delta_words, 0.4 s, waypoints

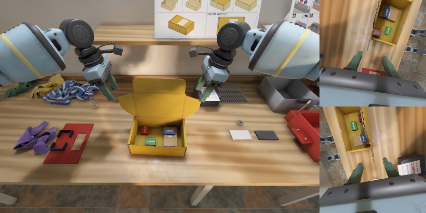R 154 346 411, -23 97 0, 0 0 100, 57. L -176 341 412, 24 97 -1, 1 -1 -100, 59. Base. Head 0 46. Camera 572, 0 71 70, 100 0 0

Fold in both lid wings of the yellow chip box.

R away 1 L right 12 down 4 away 16 tipaway 1 cw 5 B500500500 E500500
